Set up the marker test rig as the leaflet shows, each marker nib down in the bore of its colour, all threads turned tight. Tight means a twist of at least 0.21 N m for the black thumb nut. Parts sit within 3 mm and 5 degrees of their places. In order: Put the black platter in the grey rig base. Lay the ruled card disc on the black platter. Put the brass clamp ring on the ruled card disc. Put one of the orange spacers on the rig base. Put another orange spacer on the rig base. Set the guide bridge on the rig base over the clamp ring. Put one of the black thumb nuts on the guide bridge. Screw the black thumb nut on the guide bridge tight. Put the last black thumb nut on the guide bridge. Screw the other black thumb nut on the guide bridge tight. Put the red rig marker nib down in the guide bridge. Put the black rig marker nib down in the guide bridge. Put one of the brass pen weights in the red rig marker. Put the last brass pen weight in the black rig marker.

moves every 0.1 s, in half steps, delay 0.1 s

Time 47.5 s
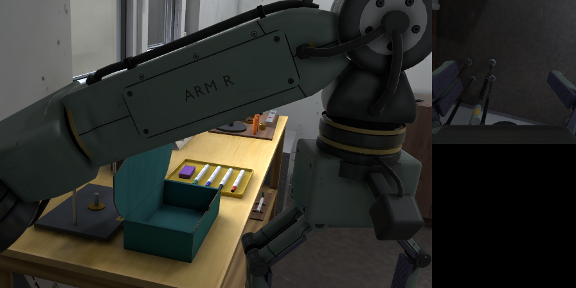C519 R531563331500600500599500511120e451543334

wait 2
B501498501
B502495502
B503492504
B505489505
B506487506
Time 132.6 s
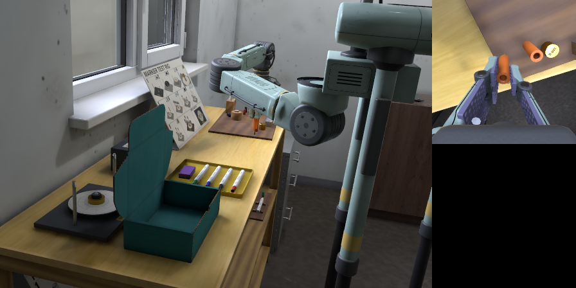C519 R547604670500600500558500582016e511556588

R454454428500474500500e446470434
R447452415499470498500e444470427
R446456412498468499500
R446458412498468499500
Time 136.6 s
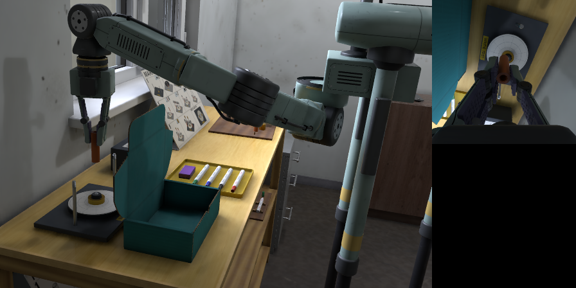C519 R437577479501600501400501496016e519544454

R469518451498484501500e488504510
R482514472498492501500e491508505
R491508492e496506501
hold
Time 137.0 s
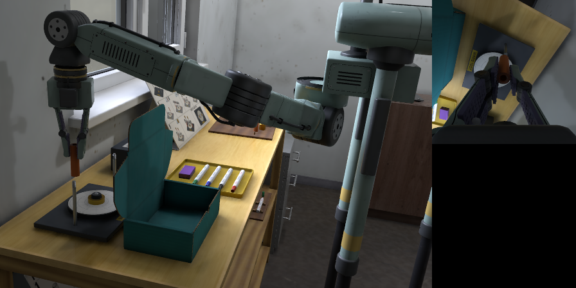C519 R431581468501600500401501484016e516545456

hold
R501498502500498500500
hold
R500500500
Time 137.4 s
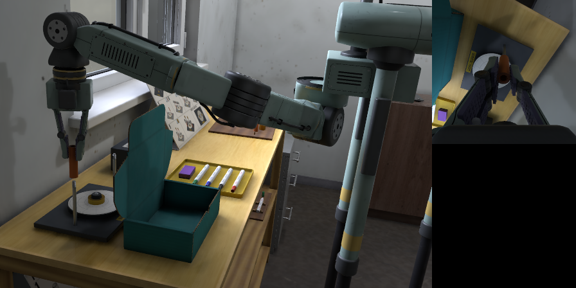C519 R431581468501600500401501483016e516545456

hold
Re507478504
Re513454509
Re516442514
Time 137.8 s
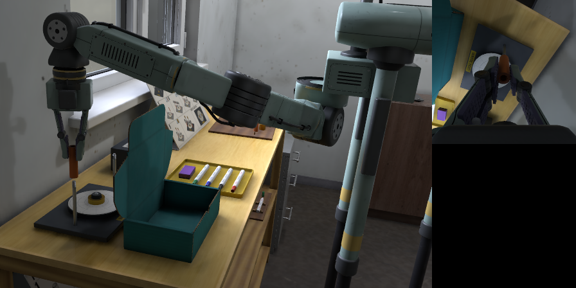C519 R431582468501600500401501483016e516544456

Re515444516
Re512446521
Re509448524
Re508450527
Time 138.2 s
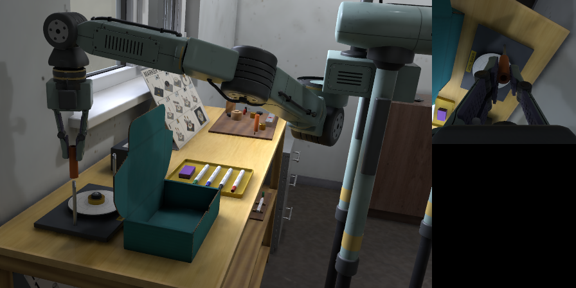C519 R431581468501600500401501483016e519533459

hold
hold
hold
hold
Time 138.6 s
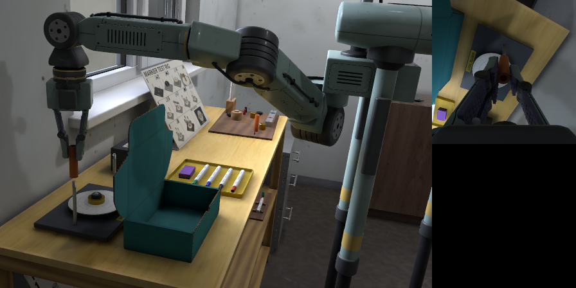C519 R431581468501600500401501483016e520526463

hold
R500502500
R498506501
R498510501
R498512501e498514492
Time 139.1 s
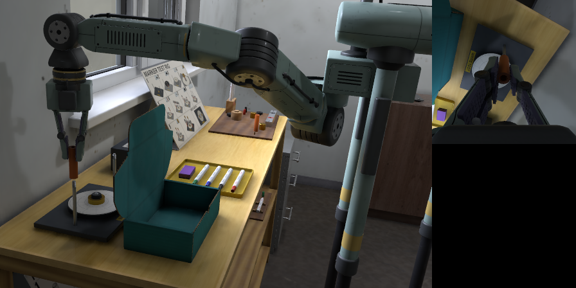C519 R430582468501600500401501483016e520527463

R500512500e499518488
R500512500e499516490
R500510500e500514492
R500512500e500514492
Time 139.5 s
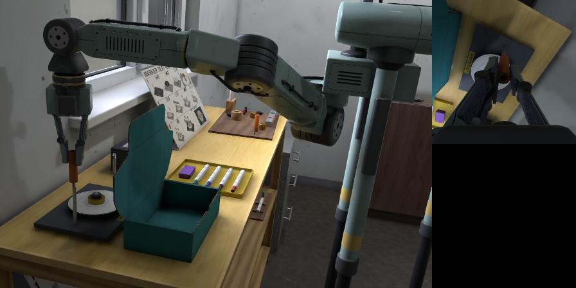C519 R430584468501600500401501483016e520529461

hold
hold
hold
R500514500e500516492
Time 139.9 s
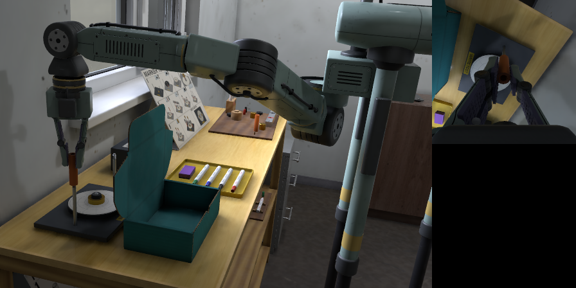C519 R430586468501600500401501483016e520531460

R500530500e497534482
R500556500e496554472
R500572500e499554473
R500578500
